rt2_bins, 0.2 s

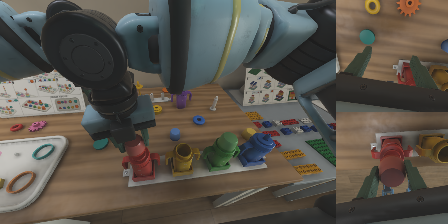R 363 53 1041, 1 -1 -100, 18 -98 1, 46. L 519 149 1053, 0 0 -100, -12 -99 0, 72. Base. Head -7 43. Camera 206 -10 1286, 73 -9 -68, -12 -99 0

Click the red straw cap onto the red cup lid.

0 128 128 111 126 126 128 171 128 128 128 128 128 128 88 128 128 128 128 128
